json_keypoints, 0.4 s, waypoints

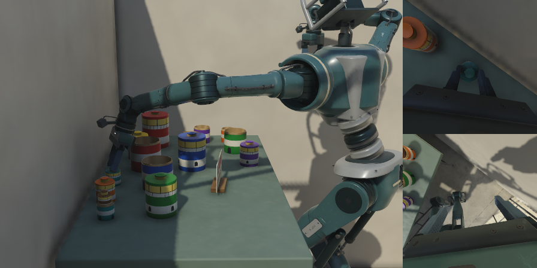R 340 -340 335, 0 0 -100, 0 -100 0, 110. L 521 602 67, 14 31 -94, 91 -42 0, 37. Base. Camera -741 1547 602, 65 -71 -27, -74 -67 0
{"right": {"points": [339.6, -340.3, 455.0, 339.6, -275.3, 335.0, 339.6, -405.3, 335.0]}, "left": {"points": [504.0, 564.4, 179.7, 547.3, 590.2, 67.1, 495.6, 613.9, 67.0]}, "base": [0.0, 0.0, 0.000]}

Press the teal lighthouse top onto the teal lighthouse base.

{"right": {"points": [339.2, -340.5, 455.8, 339.2, -275.5, 335.8, 339.2, -405.5, 335.8]}, "left": {"points": [503.9, 564.4, 177.6, 530.5, 597.9, 65.1, 512.3, 606.3, 65.0]}, "base": [0.2, 0.1, 0.000]}
